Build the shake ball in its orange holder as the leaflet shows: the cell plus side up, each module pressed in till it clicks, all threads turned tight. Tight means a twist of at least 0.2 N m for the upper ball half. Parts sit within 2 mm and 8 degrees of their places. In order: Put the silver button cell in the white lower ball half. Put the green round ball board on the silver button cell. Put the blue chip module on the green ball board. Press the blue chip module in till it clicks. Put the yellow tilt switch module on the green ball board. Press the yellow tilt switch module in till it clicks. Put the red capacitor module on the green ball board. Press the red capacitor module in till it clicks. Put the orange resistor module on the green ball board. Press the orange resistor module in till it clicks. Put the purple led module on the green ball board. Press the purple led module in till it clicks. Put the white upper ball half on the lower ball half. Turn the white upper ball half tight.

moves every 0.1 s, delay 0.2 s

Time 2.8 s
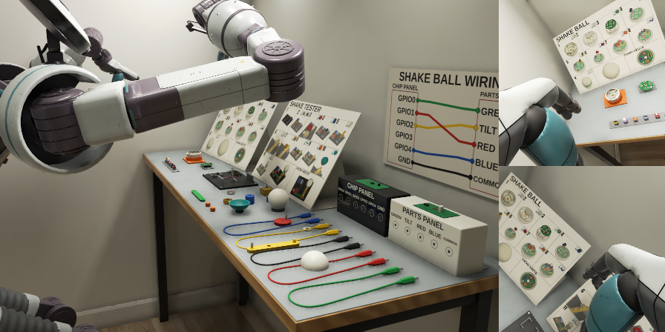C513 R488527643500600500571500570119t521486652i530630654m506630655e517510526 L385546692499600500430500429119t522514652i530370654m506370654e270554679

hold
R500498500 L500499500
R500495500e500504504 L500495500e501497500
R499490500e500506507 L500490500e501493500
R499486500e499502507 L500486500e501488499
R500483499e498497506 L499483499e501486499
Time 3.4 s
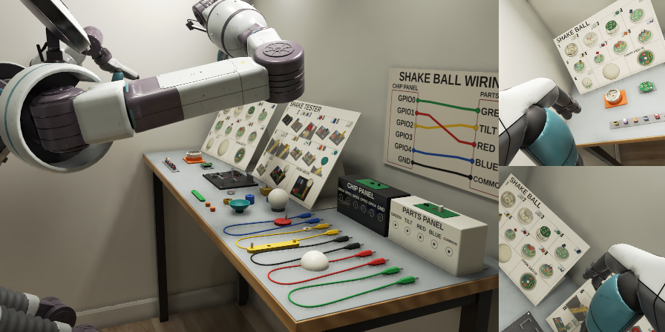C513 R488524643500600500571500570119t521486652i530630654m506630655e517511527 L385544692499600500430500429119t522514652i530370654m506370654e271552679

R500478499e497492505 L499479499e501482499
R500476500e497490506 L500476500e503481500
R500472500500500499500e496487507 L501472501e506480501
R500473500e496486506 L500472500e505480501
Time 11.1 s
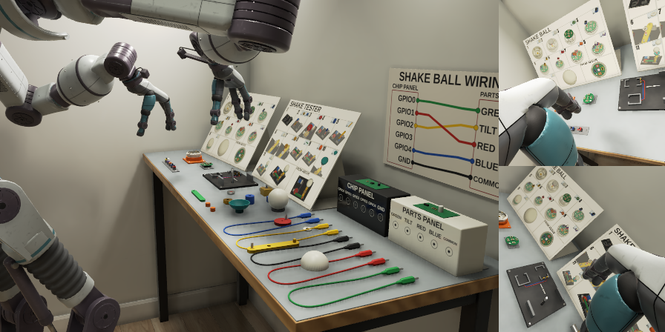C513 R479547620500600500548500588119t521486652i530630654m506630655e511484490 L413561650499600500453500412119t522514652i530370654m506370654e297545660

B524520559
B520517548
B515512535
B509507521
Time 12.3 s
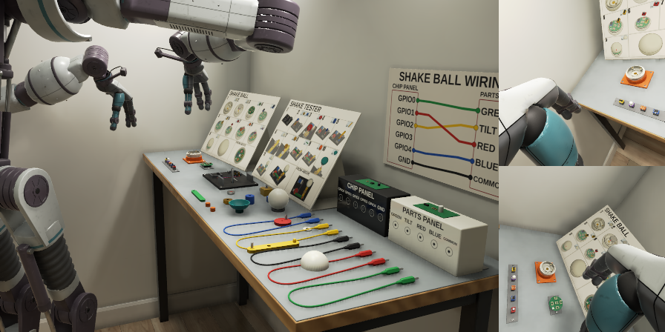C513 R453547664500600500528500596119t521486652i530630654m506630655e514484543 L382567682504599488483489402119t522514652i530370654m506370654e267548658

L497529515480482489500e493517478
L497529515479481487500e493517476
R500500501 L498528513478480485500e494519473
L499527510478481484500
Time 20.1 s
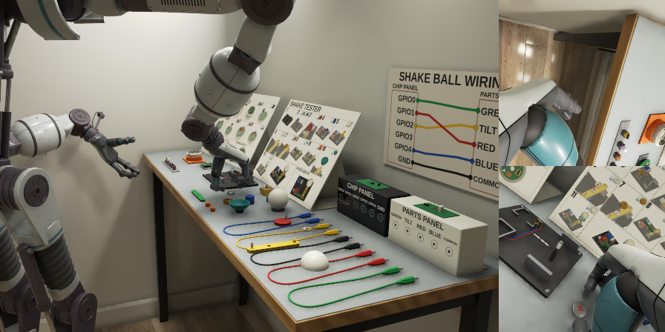C513 R487604600500600500585500553027t524526633i525591635m509555593e512468519 L385598699594511467502403474119t522514652i530370654m506370654e269576615

R500502500t500504500i500496500
R500504500t500505500i500495500
R500504500i501495500
R500504500t500503500i501495500
R500503500i501495500
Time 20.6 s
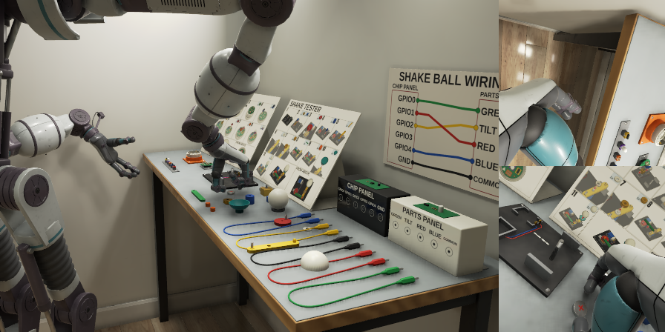C513 R487605600500600500585500553020t524530633i525586635m509555593e512469519 L385599699594511467502403474119t522514652i530370654m506370654e269576615

R500503500t500502500i500495500
Rt500502500i500495500
R500501500t500503500i500495500
Rt500504500i501495500
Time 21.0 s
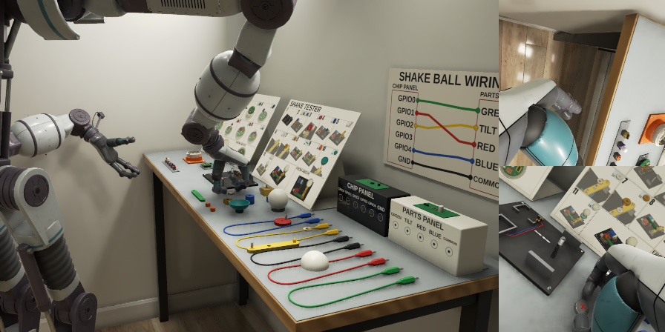C513 R487606600500600500585500553014t524533633i526580635m509555593e512470520 L385599699594511467502403474119t522514652i530370654m506370654e269576615

Rt500504500i501495500
Rt500504500i501495500
Rt500499499i500499499
Rt500501498i500498498m500500499
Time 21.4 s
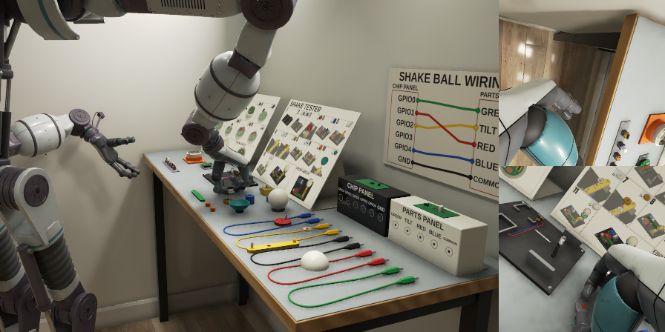C513 R487606600500600500585500553009t524536634i527575636m509555593e512470520 L385599699594511467502403474119t522514652i530370654m506370654e269576615

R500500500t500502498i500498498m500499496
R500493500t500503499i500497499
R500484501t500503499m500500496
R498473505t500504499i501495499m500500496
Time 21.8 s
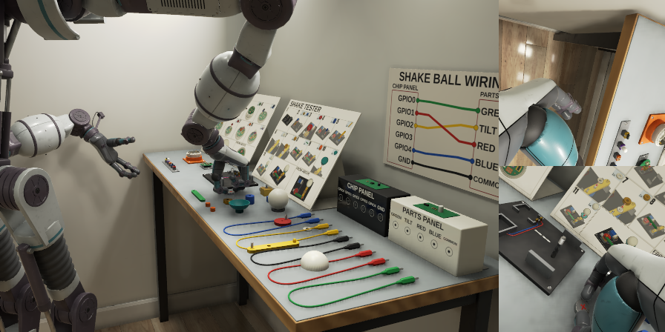C513 R487606600500600500585500553008t524536633i527575635m509554590e512470519 L386599699594511467502403474119t522514652i530370654m506370654e269576615

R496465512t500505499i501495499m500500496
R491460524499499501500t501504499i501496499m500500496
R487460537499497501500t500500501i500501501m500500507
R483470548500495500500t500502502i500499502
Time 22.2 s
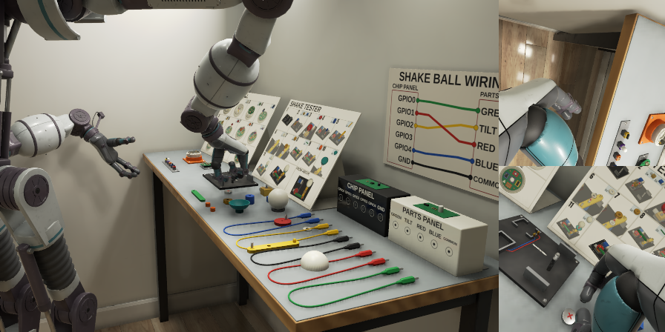C513 R485591605500600500584500554000t524541632i528569634m509554585e511462517 L385598699594511467502403474119t522514652i530370654m506370654e269576615

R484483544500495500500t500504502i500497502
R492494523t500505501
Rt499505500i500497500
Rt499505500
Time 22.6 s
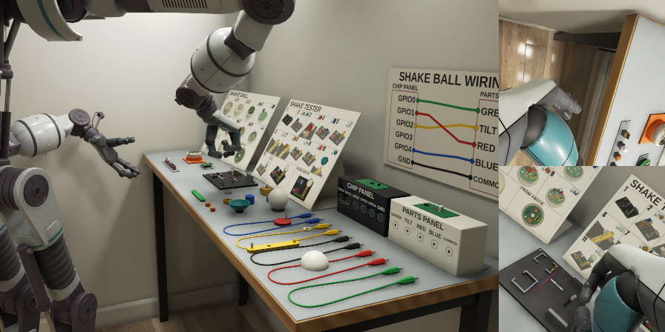C513 R479582622500600499581501558000t525545634i528567636m509554593e512470522 L386599699594511467502403474119t522514652i530370654m506370654e269576615

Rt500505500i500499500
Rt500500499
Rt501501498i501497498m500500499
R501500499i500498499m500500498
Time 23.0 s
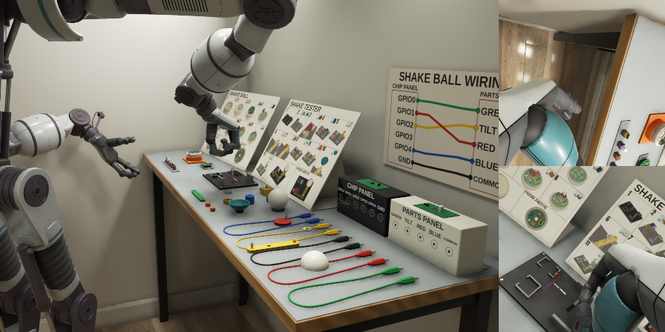C513 R480582621500600500581500558000t524549634i528566636m509554593e512469522 L385598698594511467502403474119t522514652i530370654m506370654e269576615

R502500494500502500500t500495501i499506500m500500499
R503500488500504500500t500485501i498517500m500500501
R504500482500506500500t500480501i498520500
R505503478500507500500i498517500
